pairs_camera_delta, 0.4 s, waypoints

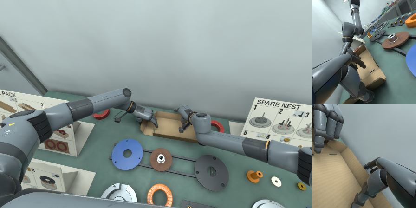R 143 85 816, -4 46 89, -29 -85 43, 70, tips 18 -13 121, 29 104 124, 6 44 75, -13 40 67. L -36 113 786, 27 63 73, -95 4 31, 49, tips 17 -2 123, 27 -90 125, 6 -44 75, -13 -40 67. Base. Head 6 52. Camera 719, 0 -62 -79

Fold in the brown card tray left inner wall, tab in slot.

R: position x=-1 y=+6 z=+7 rotation rx=+0.8 ry=-0.3 rz=+0.6 grip=-3 thumb thumb_x=+3 thumb_y=+2 thumb_z=+1 index index_x=+1 index_y=+1 index_z=+0 middle middle_x=+0 middle_y=+0 middle_z=+1 ring ring_x=+0 ring_y=+0 ring_z=-1 | L: position x=+8 y=-3 z=-4 rotation rx=+0.0 ry=-0.3 rz=+0.2 grip=-1 thumb thumb_x=+0 thumb_y=-1 thumb_z=+0 index index_x=+0 index_y=+0 index_z=+0 middle middle_x=+0 middle_y=-1 middle_z=+0 ring ring_x=+0 ring_y=+0 ring_z=+0 | head pan=-0.1 tilt=-0.1
